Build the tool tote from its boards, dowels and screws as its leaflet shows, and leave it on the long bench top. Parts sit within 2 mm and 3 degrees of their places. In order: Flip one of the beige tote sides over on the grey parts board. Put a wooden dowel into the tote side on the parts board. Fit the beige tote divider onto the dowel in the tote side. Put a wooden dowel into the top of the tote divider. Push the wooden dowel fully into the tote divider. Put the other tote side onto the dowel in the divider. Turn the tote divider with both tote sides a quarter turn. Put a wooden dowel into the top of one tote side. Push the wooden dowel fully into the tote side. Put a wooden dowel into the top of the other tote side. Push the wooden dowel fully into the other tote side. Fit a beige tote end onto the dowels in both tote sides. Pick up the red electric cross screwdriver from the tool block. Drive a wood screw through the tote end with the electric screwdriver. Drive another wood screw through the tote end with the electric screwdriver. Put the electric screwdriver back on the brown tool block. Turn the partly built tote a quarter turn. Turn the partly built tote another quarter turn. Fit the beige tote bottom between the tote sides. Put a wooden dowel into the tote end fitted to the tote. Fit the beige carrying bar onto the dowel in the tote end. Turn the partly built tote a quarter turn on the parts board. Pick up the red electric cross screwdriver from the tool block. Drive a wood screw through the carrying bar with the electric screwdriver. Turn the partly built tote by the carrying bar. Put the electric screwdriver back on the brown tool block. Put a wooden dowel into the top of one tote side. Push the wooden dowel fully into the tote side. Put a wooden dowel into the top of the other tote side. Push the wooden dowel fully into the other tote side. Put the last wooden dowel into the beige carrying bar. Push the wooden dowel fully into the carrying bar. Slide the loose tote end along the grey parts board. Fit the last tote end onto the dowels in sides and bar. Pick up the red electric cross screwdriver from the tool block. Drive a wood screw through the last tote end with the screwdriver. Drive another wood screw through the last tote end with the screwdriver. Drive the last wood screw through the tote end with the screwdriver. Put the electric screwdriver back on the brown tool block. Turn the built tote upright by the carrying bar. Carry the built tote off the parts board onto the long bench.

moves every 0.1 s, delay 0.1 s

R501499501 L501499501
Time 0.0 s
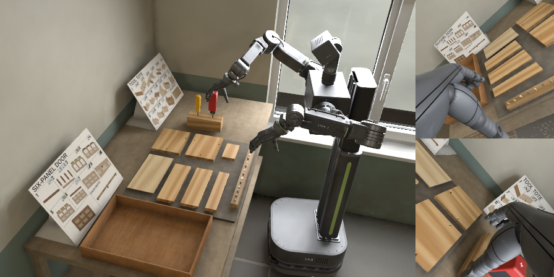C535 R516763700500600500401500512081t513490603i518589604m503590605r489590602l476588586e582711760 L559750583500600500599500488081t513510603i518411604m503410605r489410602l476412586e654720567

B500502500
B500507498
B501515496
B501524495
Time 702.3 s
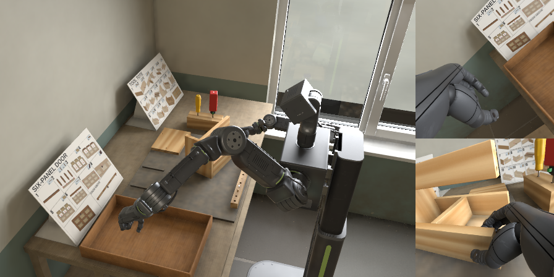C535 R540809672452557434417494556032t512517604i517562605m504561605r490561602l476560592e650784661 L441754481500600500596500471014t513479604i513442605m505463562r492466556l482468550e517693519

hold
hold
R502497501
R504495504t500501501
R507492508
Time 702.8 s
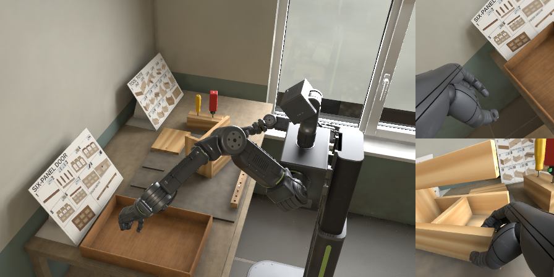C535 R540809672452557434417494556034t512515604i517562605m503562605r490563602l477565592e650784661 L441754481500600500596500471014t513479604i513442605m505463562r492466556l482468550e517693519

R510489512
R511487514
R512486514e502500498
R510489511
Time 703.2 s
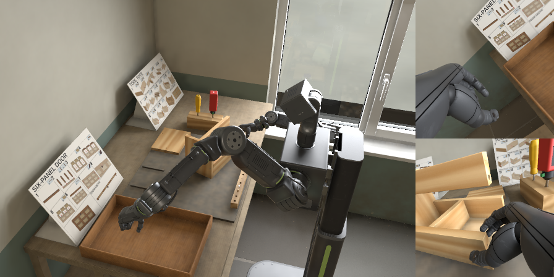C535 R543805676452557434417494556034t512516605i517562605m503562605r490563602l477565592e651783660 L441754481500600500596500471014t513479604i513442605m505463562r492466556l482468550e517693519

R507491508
hold
hold
R501499500
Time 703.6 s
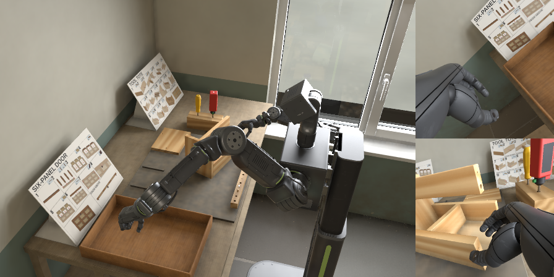C535 R545802680452557434417494555033t512516605i517562605m503562605r490563602l477565592e651784660 L441754481500600500596500471014t513479604i513442605m505463562r492466556l482468550e517693519

hold
hold
hold
hold
R500499499
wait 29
B500499498
B500497490
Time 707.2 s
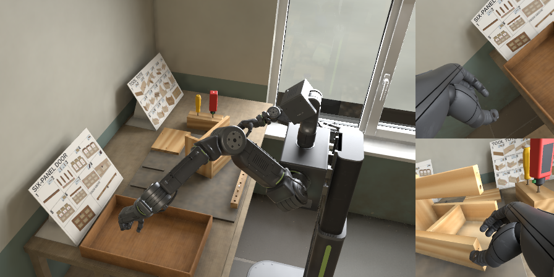C535 R545802680452557434417494556033t512516605i517562605m503562605r490563602l477565592e651783660 L441754481500600500596500471014t513479604i513442605m505463562r492466556l482468550e517693519

R501500499 B500493479
B500490468
B499486458
B499483448
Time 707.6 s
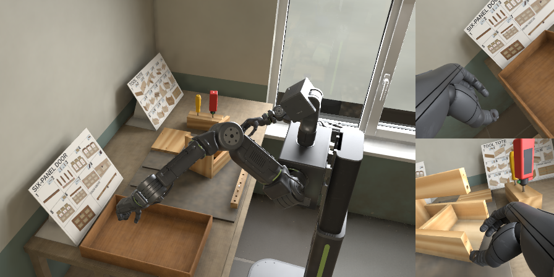C535 R554802686447558437421494561033t512516605i517562605m503562605r490563602l477565592e657783660 L437754495500600500593500464014t513479604i513442605m505463562r492466556l482468550e516693525

B499480439
B499478432
B498476426
B498474421
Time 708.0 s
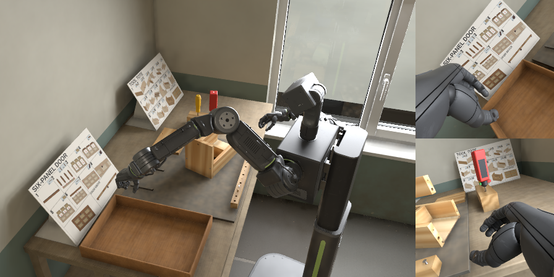C535 R581802701437557448433494574033t512516605i517562605m503562605r490563602l477565592e676783657 L432754534500600500586500448014t513479604i513442605m505463562r492466556l482468550e515693548

B498473417
B498473415
B497473416
B497473417
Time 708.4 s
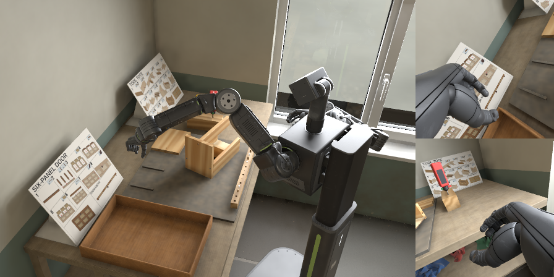C535 R620802713427557464452494588033t512516605i517562605m503562605r490563602l477565592e701784648 L436754585500600500571500430014t513479604i513442605m505463562r492466556l482468550e519693579

B498474420
B498476425
B498478431
B499480438
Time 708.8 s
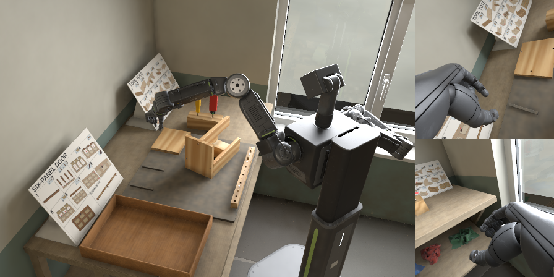C535 R658802715420557481473494596033t512516605i517562605m503562605r490563602l477565592e724784633 L451753632500600499554499416014t513479604i513442605m505463562r492466556l482468550e530693608

B499483446
B499486456
B500489467
B500493478
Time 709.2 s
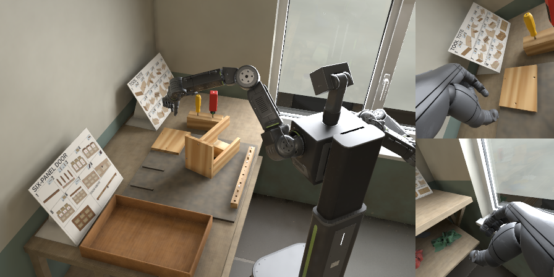C535 R683802712418557493487494599033t512516605i517562605m503562605r490563602l477565592e737784620 L465753660500600499541500409014t513479604i513442605m505463562r492466556l482468550e542693626

B500496489
hold
hold
hold
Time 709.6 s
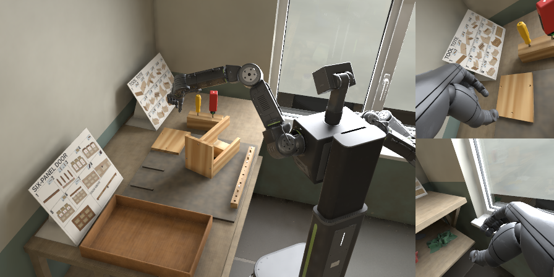C535 R688802711418557495490494599033t512516605i517562605m503562605r490563602l477565592e740783616 L469754665500600500538500408014t513479604i513442605m505463562r492466556l482468550e545693630

hold
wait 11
Li500499500m500500501
Lt500506501i500492501m500499506r500501503l500500501
Lt500517502i500482502m499491527r499500518l501502509
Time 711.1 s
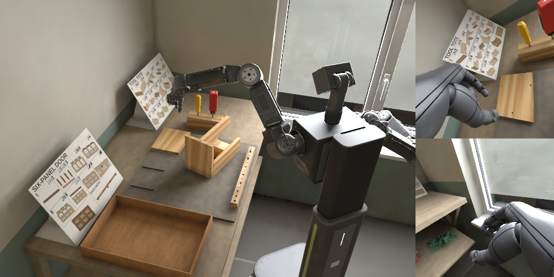C535 R688802711418557495490494599033t512516605i517562605m503562605r490563602l477565592e740783616 L469754665500600500538500408015t513480604i513441605m505464563r492466556l482468550e545693630

Lt500526500i503475500m497466540r497480541l500493530
Lt500524498i502479497m498455534r498453542l496467539
Lt500515497i504488497m499459515r498444525l493448526
Lm500476502r500463506l495453505
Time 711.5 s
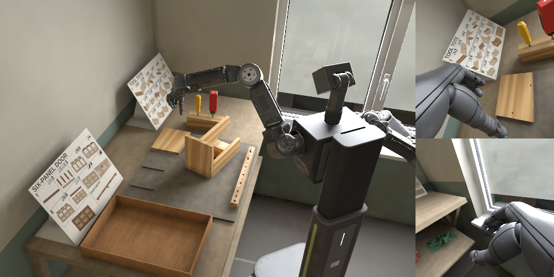C535 R688802711418557495490494599033t512516605i517562605m503562605r490563602l477565592e740783616 L469754665500600500538500408072t513506605i515415605m503427605r489437602l481450589e545693630

Lm501489499r500484498l499479496
Ll500490495
hold
hold
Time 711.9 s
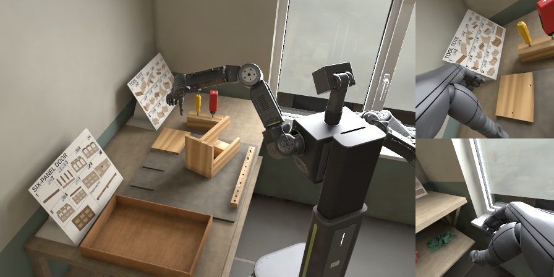C535 R688802711418557495490494599033t512516605i517562605m503562605r490563602l477565592e740783616 L469754665500600500538500408081t512510603i517413605m504411605r489411602l477414587e545693630

hold
L504500504500501500500t500499500i500501500m500502500r500502500l500501501
L509500512500503500500t500493501i500507500m500508500r500508500l500505503
L517501525500505500500t500491501i501510500m500512500r500512500l500509505
L524502536500507500500t500492501m500505500r500505500l500508504e513504512
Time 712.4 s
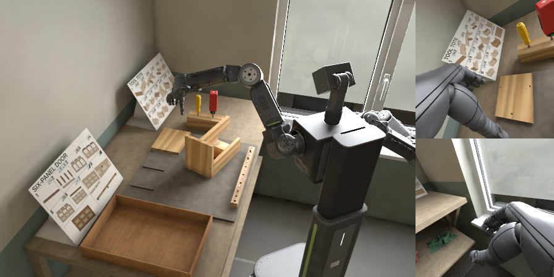C535 R688802711418557495490494599033t512516605i517562605m503562605r490563602l477565592e740783616 L469754666500600500538500407081t512509604i517415606m504412605r489412602l477412586e546694631

L530503546500509500500t500494500m500505500r500505500l500504502e513502509
L534503551500510500500t500496500m500502500l500502501e510500505
L536503554501511500500t500492500i500503500m500504500e506498501
L536502554501511500500t500498500i499500500m500501500e503501503
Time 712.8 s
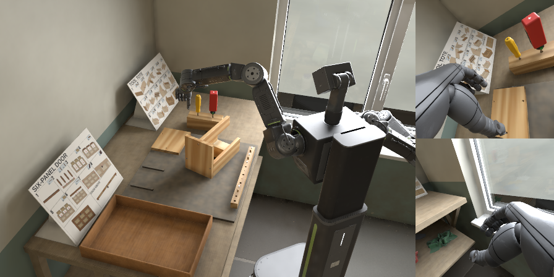C535 R688802711418557495490494599033t512516605i517562605m503562605r490563602l477565592e740784616 L478755679500600499530499404064t513499605i518424605m504421605r489421602l477421590e551694634

L536502555501511500500t500501500i500499500e501504505
L536502555501511500500i500498500e500510510
L536502556501511500500e502516516
L536503555501511500500e505523522
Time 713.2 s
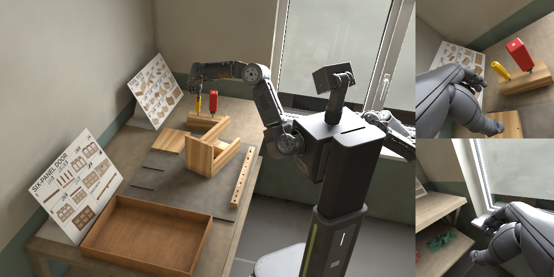C535 R688802711418557495490494599033t512516605i517562605m503562605r490563602l477565592e740783616 L492756700500600499515499401061t512497605i518424605m504423605r489423602l476422591e552695636

L536503555501511499500
L536504553501511499500
L532507548501510499500
L527511540501508500500
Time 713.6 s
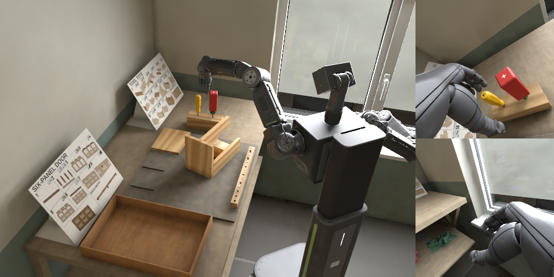C535 R688802711418557495490494599033t512516605i517562605m503562605r490563602l477565592e740783616 L505757719500600499502499400062t512498605i518423605m504423605r489423602l476422591e553704643

L519517528501506500500
L511520517
L505519507
L501515501
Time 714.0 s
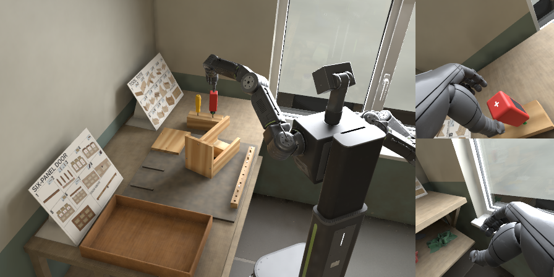C535 R688802711418557495490494599033t512516605i517562605m503562605r490563602l477565592e740784616 L513762731500600499494499400062t512498605i518423605m504423605r489423602l476422591e553714649

hold
hold
hold
L500500499
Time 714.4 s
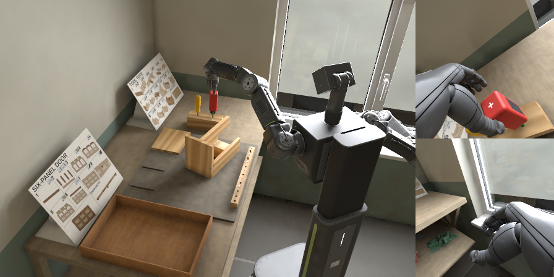C535 R688802711418557495490494599033t512516605i517562605m503562605r490563602l477565592e740784616 L513766732500600500494500400062t512498605i518423605m504423605r489423602l476422591e553716650

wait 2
L499503498
L499507498
L499514498
L500521499500499500500
L500527499
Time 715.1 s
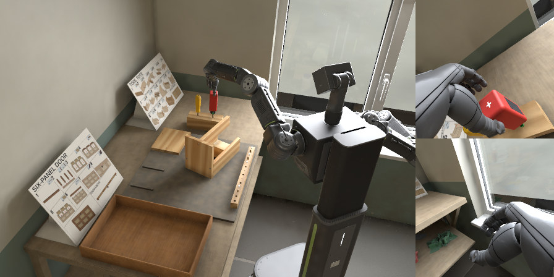C535 R688802711418557495490494599033t512516605i517562605m503562605r490563602l477565592e740784616 L513768732500600500494500400062t512498605i518423605m504423605r489423602l476422591e553716650

L500530499500498500500
L499530499
L499528498500498500500
L499521499
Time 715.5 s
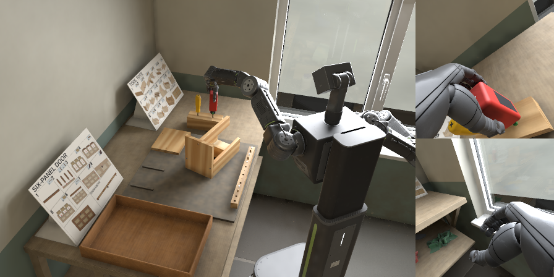C535 R688802711418557495490494599033t512516605i517562605m503562605r490563602l477565592e740784616 L513778732500600500496500400062t512498605i518423605m504423605r489423602l476422591e554720652

L499515498
hold
hold
hold
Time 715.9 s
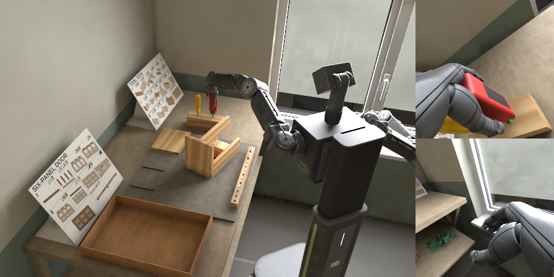C535 R688802711418557495490494599033t512516605i517562605m503562605r490563602l477565592e740783616 L513784732500600500497500400062t512498605i518423605m504423605r489423602l476422591e554722653

L500501499i500501500m500503500r500503500l500502501
Lm500508500r500509500l500508501
Lm500512500r500512500l500512501
Lm500512500r500512500l500512500
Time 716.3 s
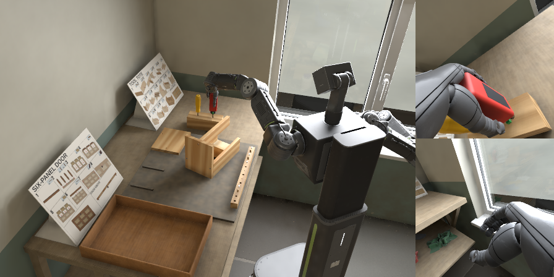C535 R688802711418557495490494599033t512516605i517562605m503562605r490563602l477565592e740784616 L513784732500600500497500400059t513498604i518424605m504428605r489429602l477428592e554722653

Lm500512500r500512500l500511500
Lt500491500i500505500m500500499r500499500l500498500
Lt500489500i500506500m500497499r500495500
Lt500488500i500508500m500500499r501498500l500497500
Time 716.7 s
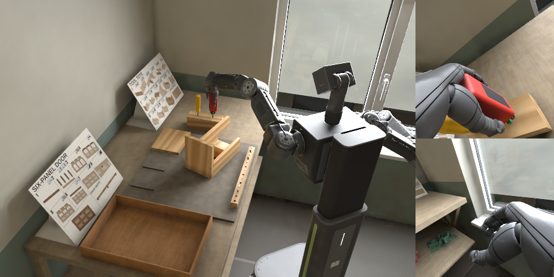C535 R688802711418557495490494599033t512516605i517562605m503562605r490563602l477565592e740784616 L513784732500600500497500400053t513497605i518425605m504437606r489438603l476438592e554722653

Lt500494500i500506500m500503500r500501500l500502500
Lm500504500r500501500
Lr500501500
Lr500501500
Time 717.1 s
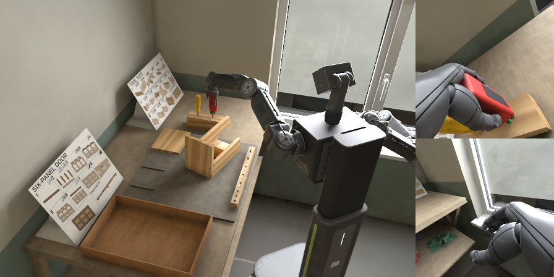C535 R688802711418557495490494599033t512516605i517562605m503562605r490563602l477565592e740784616 L513784732500600500497500400041t513488605i518433605m504436605r489435602l476436592e554722653

hold
hold
Lt499496499i500502500m500503499r500502500
L499499498
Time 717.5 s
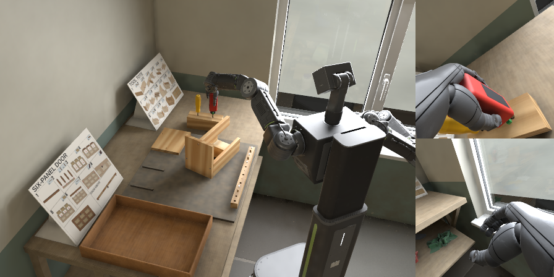C535 R688802711418557495490494599033t512516605i517562605m503562605r490563602l477565592e740783616 L513784732500600500497500400041t513488605i518433605m504436605r489436602l476436592e554722653

L499495498t499494499i500503500m500504499
L499488498t500493500r500502499
L499478498t500488499i500507500m500509499r500503499l501504500
L500469498501499500500t500486498i500508499l501505500
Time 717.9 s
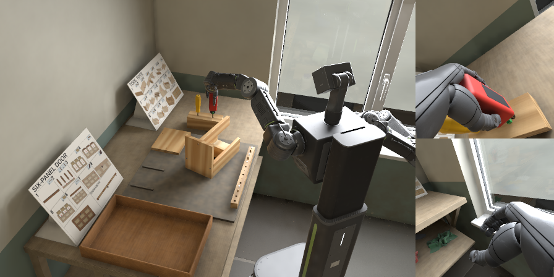C535 R687802711418557495490494599033t512516605i517562605m503562605r490563602l477565592e740784616 L513783732500600500497500400039t513487604i518434605m504436605r489437602l476436592e554722653

L500463497e498486495
L499462497t500484497i500507499m500510498e496487494
L499463498t500483497i500507499e495490494
L499469498t500482497i500508499m500510497e496493496
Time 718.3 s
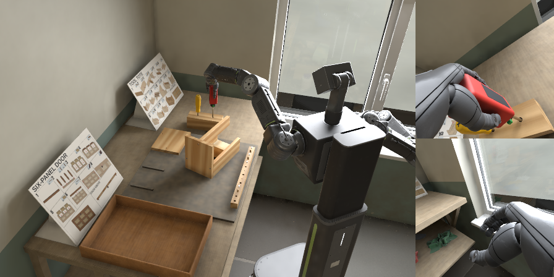C535 R688802711418557495490494599033t512516605i517562605m503562605r490563602l477565592e740784616 L513771732500600500498500400037t513486604i518436605m503437606r489437602l477441592e554717651

L500476498t501480496i500509499
L500484498
L500491498t501478495i499510498m501511497r501503500
Lt501477495
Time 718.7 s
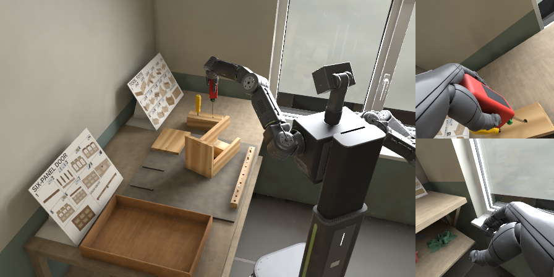C535 R688802711418557495490494599033t512516605i517562605m503562605r490563602l477565592e740784616 L513763732500600500498500400037t513486604i518436605m503438606r489437602l477441592e554714649

Lt501476494i500511498m500512496r500504499
Lt501474494i500511498m500512496
hold
Lt501472492i500512497m501513496
hold
L499499497t502470491i500514497
hold
